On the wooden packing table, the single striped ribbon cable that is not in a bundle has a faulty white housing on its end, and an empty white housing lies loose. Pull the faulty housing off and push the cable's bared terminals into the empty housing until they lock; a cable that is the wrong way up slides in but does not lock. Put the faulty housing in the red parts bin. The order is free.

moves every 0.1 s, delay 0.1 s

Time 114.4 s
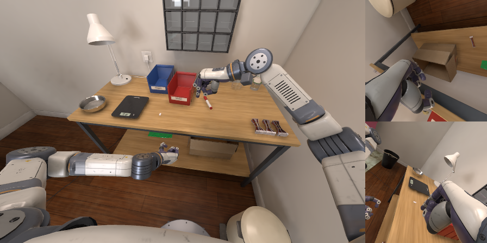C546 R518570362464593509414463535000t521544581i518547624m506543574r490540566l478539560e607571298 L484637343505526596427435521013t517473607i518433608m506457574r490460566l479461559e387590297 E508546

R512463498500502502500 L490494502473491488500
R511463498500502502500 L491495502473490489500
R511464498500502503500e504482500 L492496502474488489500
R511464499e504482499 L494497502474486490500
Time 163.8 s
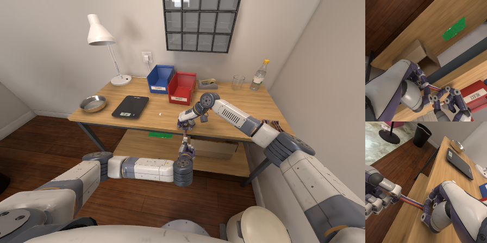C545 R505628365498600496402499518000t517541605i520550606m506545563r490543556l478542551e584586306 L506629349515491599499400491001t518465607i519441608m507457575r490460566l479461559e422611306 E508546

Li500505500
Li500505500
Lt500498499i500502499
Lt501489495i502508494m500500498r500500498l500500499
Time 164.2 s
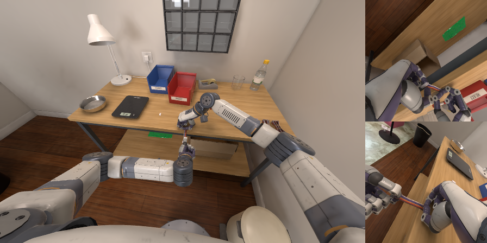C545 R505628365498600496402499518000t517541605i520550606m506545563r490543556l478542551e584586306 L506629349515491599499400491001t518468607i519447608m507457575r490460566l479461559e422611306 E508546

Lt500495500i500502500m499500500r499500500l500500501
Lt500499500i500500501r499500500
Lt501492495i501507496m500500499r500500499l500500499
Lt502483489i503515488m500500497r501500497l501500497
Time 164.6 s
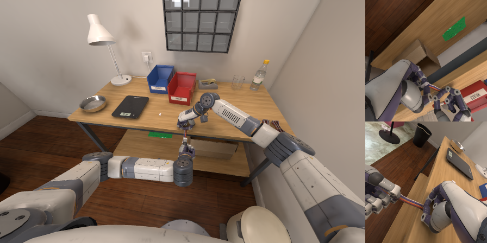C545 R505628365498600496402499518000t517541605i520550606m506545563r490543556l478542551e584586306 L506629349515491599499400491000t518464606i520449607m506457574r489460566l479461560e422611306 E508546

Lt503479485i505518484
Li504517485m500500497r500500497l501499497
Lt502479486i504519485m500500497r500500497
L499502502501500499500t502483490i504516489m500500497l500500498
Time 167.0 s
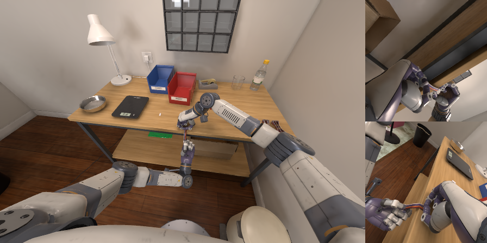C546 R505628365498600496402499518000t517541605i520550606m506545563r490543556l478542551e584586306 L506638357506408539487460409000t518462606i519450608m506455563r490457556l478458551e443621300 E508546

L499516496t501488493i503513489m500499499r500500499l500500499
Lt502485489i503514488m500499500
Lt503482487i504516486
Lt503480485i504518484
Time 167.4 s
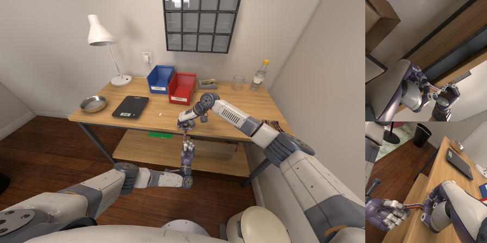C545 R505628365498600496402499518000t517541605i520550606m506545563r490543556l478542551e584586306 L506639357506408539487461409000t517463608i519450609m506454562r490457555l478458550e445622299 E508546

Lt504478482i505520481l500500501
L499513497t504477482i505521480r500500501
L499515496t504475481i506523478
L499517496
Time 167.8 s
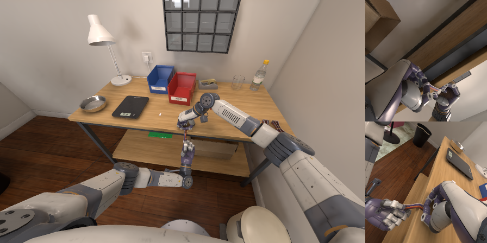C545 R505628365498600496402499518000t517541605i520550606m506545563r490543556l478542551e584586306 L506639357506408539487461409000t517462607i519450609m506454562r490457556l478458551e445622299 E508546

L499519495
L499520494
L499517495
L499515496
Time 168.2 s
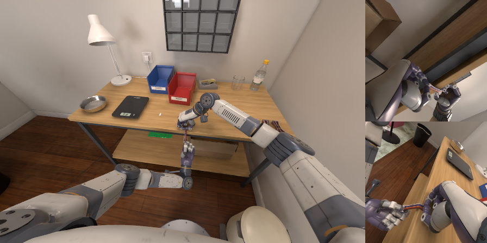C545 R505628365498600496402499518000t517541605i520550606m506545563r490543556l478542551e584586306 L506641356506408539487461409000t516462608i519450610m506454562r490457556l478458551e446623298 E508546

hold
hold
L499515496496500500500
L499516495494500501500
L499517494492500502500
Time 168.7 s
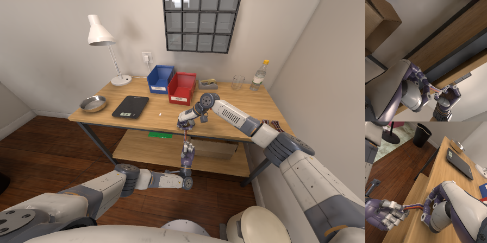C545 R505628365498600496402499518000t517541605i520550606m506545563r490543556l478542551e584586306 L506641356505409540487459410000t516462608i519450610m506454562r490457556l478458551e446623298 E508546

L498518494490500502500
L498519493489500501500
L498520493490500501500
L499520493492500502500
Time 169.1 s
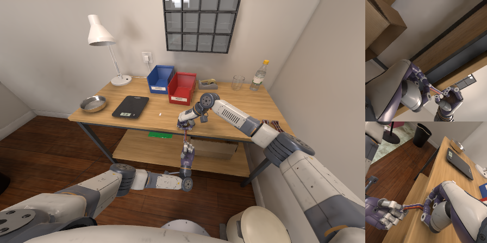C545 R505628365498600496402499518000t517541605i520550606m506545563r490543556l478542551e584586306 L506641356506413548487452413000t516462608i519450611m506454562r490457556l478458551e441622299 E508546

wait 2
L498520494
hold
L498521494
L498522493
L498523492496500501500
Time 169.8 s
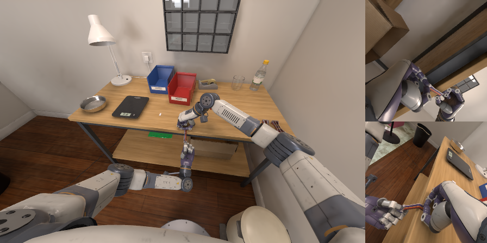C545 R505628365498600496402499518000t517541605i520550606m506545563r490543556l478542551e584586307 L506642356507415552488447416000t516463609i519450611m506454562r490457556l478458551e440622299 E508546

L498524492
L498525492495501501500t505474478i506522474
L498526491
L498525491496500501500
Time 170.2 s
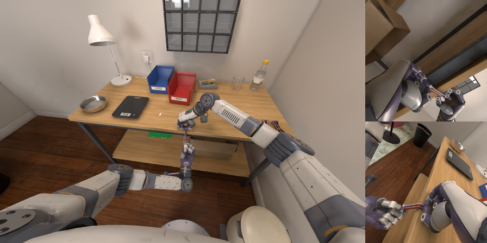C545 R505628365498600496402499518000t517541605i520550606m506545563r490543556l478542551e584586307 L506643356508416554487446417000t516465612i519452610m506454562r490457556l478458551e439622298 E508546

L498523492t506468473i506521477
L498523491497500501500
hold
Lt506467471
hold
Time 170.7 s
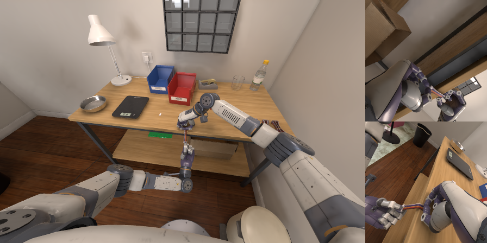C545 R505628365498600496402499518000t517541605i520550606m506545563r490543556l478542551e584586307 L506643356507417555488445418000t516466613i519452610m506454562r490457556l478458551e439622298 E508546

hold
L498523491496500501500
L498524491495500501500
L498525491495501501500
L498522491496501501500t501494495i499495500m500501501l501501500
Lm500502505r500501504l501502503
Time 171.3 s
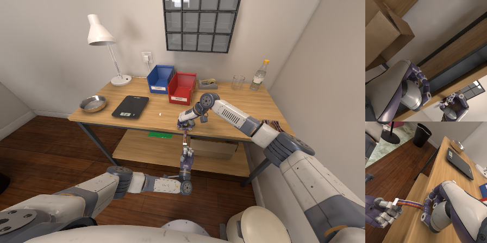C546 R505628365498600495402499518000t517541605i520550606m506545563r490543556l478542551e584586306 L506649353509420559488440421000t515459607i520453607m506454562r490457556l478458551e439624295 E508546

L500502500498500500500m500502508r500502506l501502505
Lt507479485i504516487m500501506
Lt507474480i505521482m500499500r499500500l501500500
R502514501 Lm500500497r500500497
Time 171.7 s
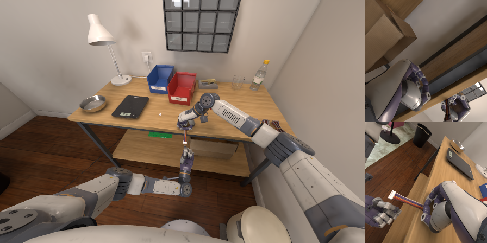C546 R505628365498600495402499518000t517541605i520550606m506545563r490543556l478542551e584586306 L506649353509421560488439422000t516458607i519449608m506457569r490459561l478460555e438624295 E508546

Lt505479485i504519485m500500497
Lt504485490i503514490m500500497r500499497l500499498
Lt503490493i502510493m500500497r500499497l500499498
Lt503494495i502506496m500500497
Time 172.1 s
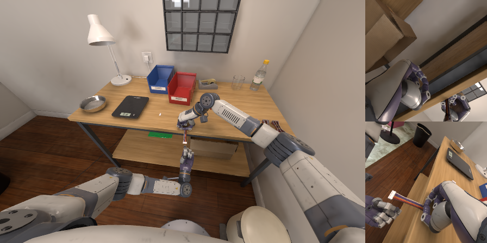C545 R505628365498600496402499518000t517541605i520550606m506545563r490543556l478542551e584586306 L506649353509421560488439422000t516457606i519448608m507456566r490459559l479460553e438624295 E508546

L500503501t502498497i501502498m500500497r500499498l500499498
R502514501 Lt501500498i500500499m500499498
Lt501500499i498499500m500499501r500499500l500500501
L500502502m500500503r500500502
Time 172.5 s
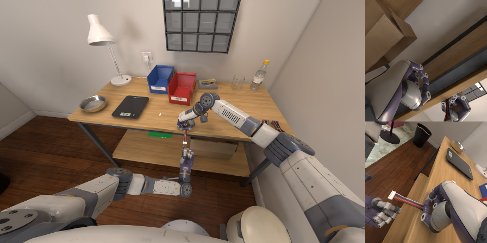C545 R505628365498600496402499518000t517541605i520550606m506545563r490543556l478542551e584586306 L506649353509421560488439422000t516458606i522449607m507456563r490458556l478458551e438624295 E508546

Lm500500504r500501503l501501503
Lm500501504r500501503l501501502
R503514503 Ll501501502
R503514506
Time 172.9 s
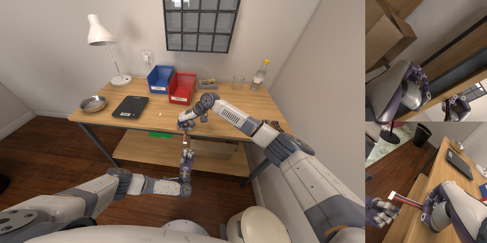C545 R505628365498600496402499518000t517541605i520550606m506545563r490543556l478542551e584586306 L506650353509421561488439422000t516459606i520448607m507456566r490458559l479459553e438624295 E508546

R503514508 Lr500500501
hold
Li500501500
hold
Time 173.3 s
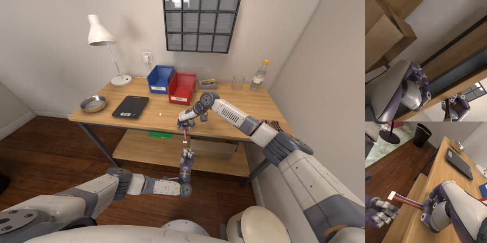C545 R505628366498600495402499518000t517541605i520550606m506545563r490543556l478542551e583585307 L506649353509421560488439422000t516459606i520448607m507456568r490458560l479460554e439624295 E508546

hold
L498499494494503504500t501500499i501500500m500500501l500500501e484494505
L496495485490507509500t501505500i500495501m500500503r500500502l500500502
L494493481487509511500t500510500i499489501m500500506r499500503l500501504
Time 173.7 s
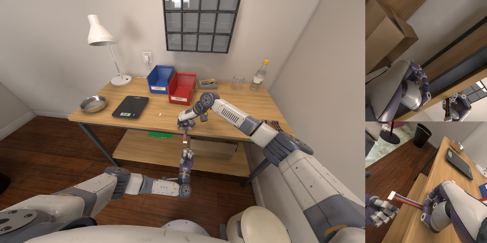C545 R505628366498600495402499517000t517541605i520550606m506545563r490543556l478542551e583586307 L505649351513424564488435425000t516460606i521448607m507457568r490458560l479460555e436623296 E508546

L495492482487509510500t500511502i498488501m500500506r499499503l500501504
L496491484487509509500t500507501i498493500r500500502
L496490485486509509500r500500502
L497489487486509508500
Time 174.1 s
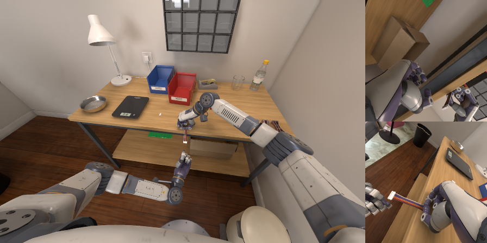C545 R505628366498600496402499517000t517541605i520550606m506545563r490543556l478542551e583586307 L504645343532440574490421440009t517470607i519436608m506457574r490458564l478461559e421618298 E508546

L498488489486509507500t500499500r500501501
L498489491485509506500i500501500
L498488493484509506500r500501501
L499487494484509506500t501499500r500501501e481476511
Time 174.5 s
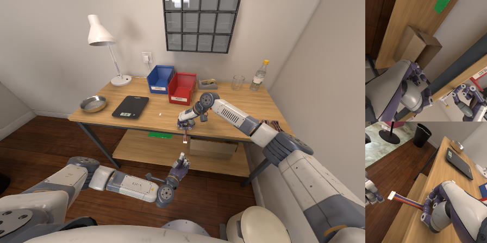C545 R505628366498600496402499517000t517541605i520550606m506545563r490543556l478542551e583586307 L504641338547460579492409459008t517470607i518436608m507457574r490459565l478461559e409611300 E508546

L499487495485509506500e483474513
L499487496484509505500
L499487498484508505500
L500486501486507504500
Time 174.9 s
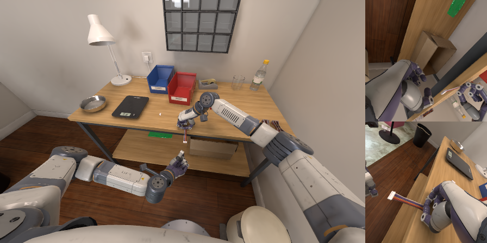C545 R505628366498600496402499517000t517541605i520550606m506545563r490543556l478542551e583585307 L504635335559482579495402481007t518469607i518437608m507457574r490460566l478461559e402600304 E508546

L501487504488506504500
L502490509492504502500
L502493513
L502497512
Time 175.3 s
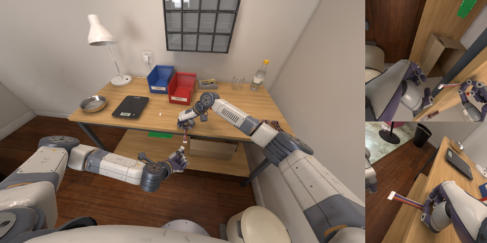C545 R505628366498600496402499517000t517541605i520550606m506545563r490543556l478542551e583585307 L504630336565495576499400495007t518469607i518437608m507457574r490460566l478461559e398590309 E508546

L501500507
hold
hold
L504502513502495500500
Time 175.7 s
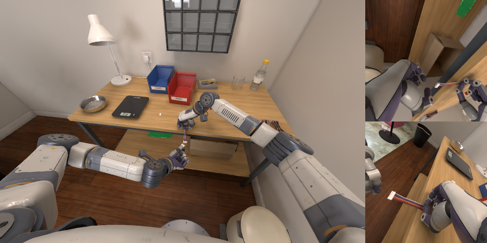C545 R505628366498600496402499517000t517541605i520550606m506545563r490543556l478542551e583585307 L505630338565495576499400494007t518469607i518437608m507457574r490460566l478461559e399589309 E508546

L508501522504490500500
L508501521503492500500
L504501515
L500501511
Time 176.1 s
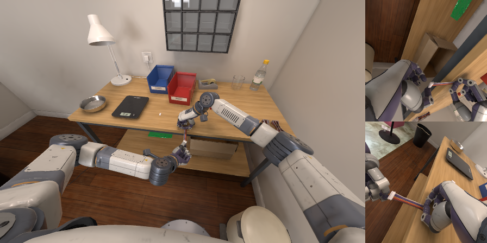C545 R505628366498600495402499517000t517541605i520550606m506545563r490543556l478542551e583585307 L507629344558492581499400490007t518469607i518437608m507457574r490460566l478461559e404592311 E508546

L500501510
L500502510
L500502509
hold
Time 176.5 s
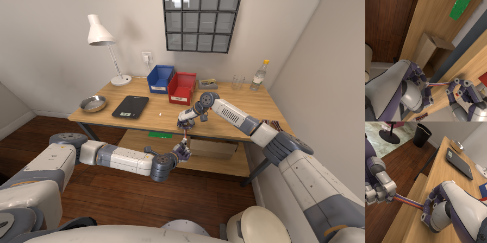C545 R505628366498600496402499517000t517541605i520550606m506545563r490543556l478542551e583585307 L507629347557492581499400490007t518469607i518437608m507457574r490460566l478461559e404591312 E508546

L500501504
hold
Lt500496500i500505500
hold
Li500505500
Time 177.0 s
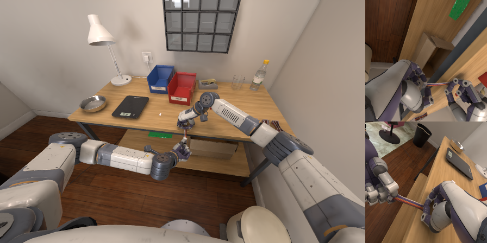C545 R505628366498600496402499517000t517541605i520550606m506545563r490543556l478542551e583585307 L507629348557492581499400490007t518469607i518437608m507457574r490460566l478461559e404591313 E508546

Lt500498500i501505500
Lt500498500i501505500
Lt500503500i501505500
Lt500502499i500501499
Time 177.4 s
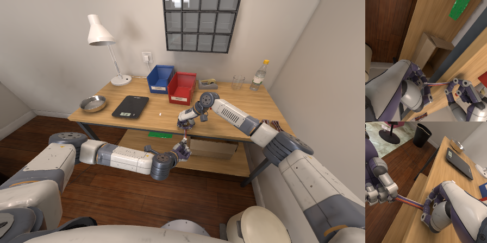C545 R505628366498600496402499517000t517541605i520550606m506545563r490543556l478542551e583585307 L507629348557492581499400490000t518464607i519445608m507457574r490460566l478461559e404591313 E508546

Lt501491495i502509495m500500498r500500498l500500499
Lt502481489i503515488m500500497r500500497l501500497
Lt503477485i503519484m500500497
Lt503480487i501518486m500500497r500500497
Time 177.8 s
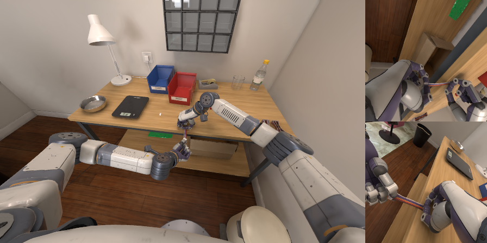C545 R505628366498600496402499517000t517541605i520550606m506545563r490543556l478542551e583585307 L507629348557492581499400490000t518463605i522448607m507457574r490460565l478461559e404591313 E508546

Li503520485m500500497r500500497l501500498
Lt504480487i504520484m500500497l501500498
Lm500500497r500500497l500500498
Lm500500497l500500498
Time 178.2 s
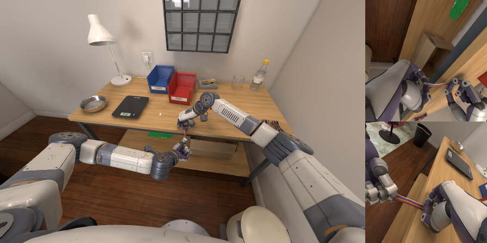C545 R505628366498600496402499517000t517541605i520550606m506545563r490543556l478542551e583585307 L507629348557492581499400490000t517461605i520448607m507456569r490460561l479461555e404590313 E508546

hold
L497502502499504500500m500500497r500499497l500499498
L494503502501508500500
L495507504507507499500
L497511505514504498500m500499498r500499499l500499499
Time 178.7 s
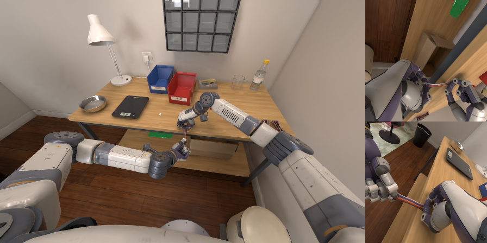C545 R505628366498600496402499518000t517541605i520550606m506545563r490543556l478542551e583585307 L506629348561491578499401490000t517461605i520448607m507456565r490459557l479460552e401589312 E508546

L500513505518501498500
L500512505520500498500
L501512506520500497500i505520483r499499499l500499499
L501511507519500497500
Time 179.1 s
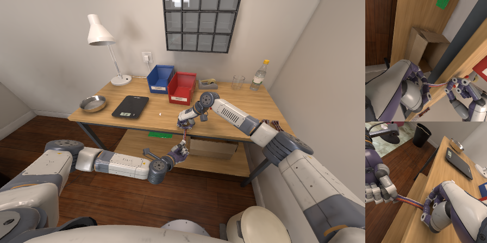C545 R505628366498600496402499518000t517541605i520550606m506545563r490543556l478542551e583585307 L506632349563472572496405468000t517461605i519448607m507455563r490459557l478459551e401596307 E508546

L501511508519500497500
L501510508520500497500e512515496
L501510508520500498500
L501510509519500498500
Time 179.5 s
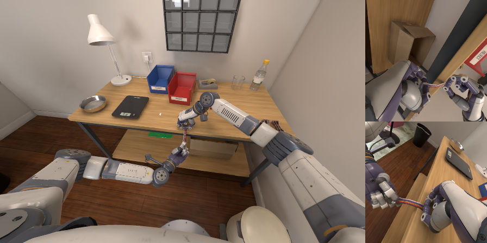C545 R505628366498600496402499518000t517541605i520550606m506545563r490543556l478542551e583585307 L506634351562451561492418443000t517461605i519448607m507455563r490458556l478458551e405603303 E508546

L501510509519500497500
L502509510519500497500
L502508510519500498500
L502507510518500498500
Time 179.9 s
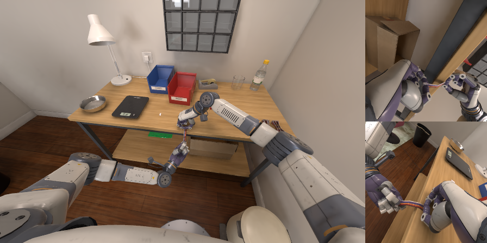C545 R505628366498600496402499518000t517541605i520550606m506545563r490543556l478542551e583585307 L506637353560433545489438423000t517461605i519448607m507455563r490458556l478458551e412609303 E508546

L502506511519501497500
L502506510518501497500
L501505507511500499500
L501506503
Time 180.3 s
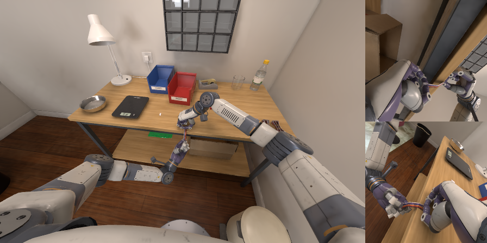C545 R505628366498600496402499518000t517541605i520550606m506545563r490543556l478542551e583585307 L507638356557422525486461409000t517461605i519448607m507455563r490458556l478458551e422614303 E508546

L501509500500500500500
L500512498
L500515496
L500517495
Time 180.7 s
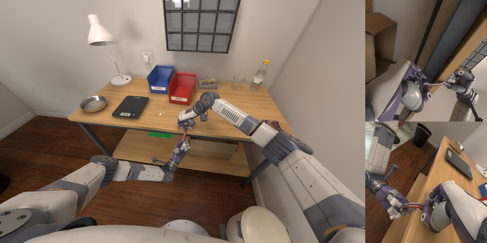C545 R505628367498600496402499518000t517541605i520550606m506545563r490543556l478542551e583585307 L507639357557420521486466407000t518461605i519448608m507455563r490458556l478458551e425615303 E508546

L500517496t503479484i505520483r500499500
hold
L499515496
hold
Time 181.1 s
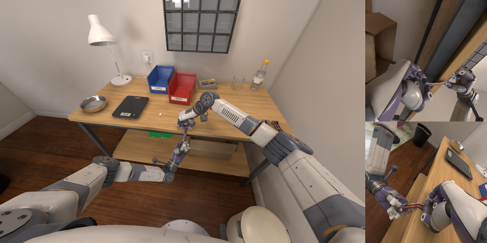C545 R505628367498600496402499518000t517541605i520550606m506545563r490543556l478542551e583585307 L507640356556420521486466407000t520462607i519449609m507455563r490457556l478458551e426616303 E508546

hold
L499516495
L499518495
L499520494
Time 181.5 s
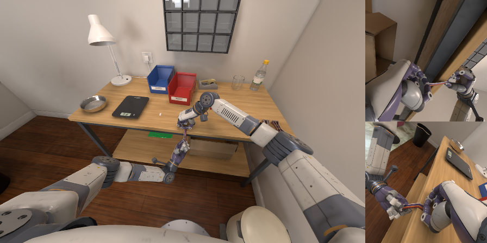C545 R505628367498600496402499518000t517541605i520550606m506545563r490543556l478542551e583585307 L507640356556420521486467407000t520462607i519448609m507455563r490457556l478458551e426616303 E508546

L499521494
L499522493
L499523493
Lt501475481i506524477
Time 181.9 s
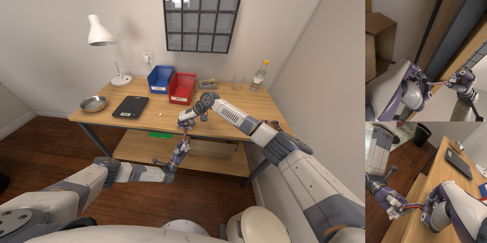C545 R505628367498600496402499518000t517541605i520550606m506545563r490543556l478542551e583585307 L507641356556420520486467407000t520461607i519448610m507455563r490457556l478458551e427616303 E508546

hold
hold
hold
L499523493
hold
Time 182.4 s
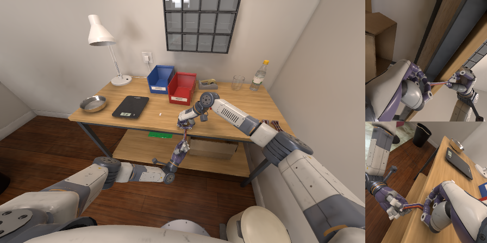C545 R505628367498600496402499518000t517541605i520550606m506545563r490543556l478542551e583585307 L507641356556420520486467407000t520460608i519448611m507455563r490457556l478458551e427616303 E508546

L499524492
L499525492
L499526492
hold
